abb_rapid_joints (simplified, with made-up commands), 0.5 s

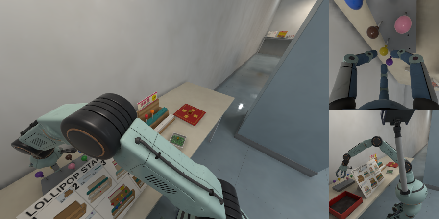R joints -28 34 79 -8 31 -95, 598 319 134, 41 21 -89, -59 81 -8, 37, tips 0 -26 147, 22 13 146, -23 13 146. Torso joints 232. Base. Camera 31 146 670, 52 -58 -63, -75 -67 0
MoveAbsJ [-27.8,33.7,79.3,-7.8,31.5,-95.0], v10, fine, tool0;
g_MoveTo 36.5;
Set_thumb [0.0,-26.5,146.6];
Set_index [22.4,13.3,146.2];
Set_middle [-22.9,12.7,146.5];
Set_torso [231.7];
Set_base [0.0,0.0,0.0];

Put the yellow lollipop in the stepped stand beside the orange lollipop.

MoveAbsJ [-27.5,39.1,75.2,-8.0,30.0,-94.6], v100, fine, tool0;
g_MoveTo 36.3;
Set_thumb [0.0,-26.5,146.7];
Set_index [22.6,13.3,146.1];
Set_middle [-22.5,12.6,146.4];
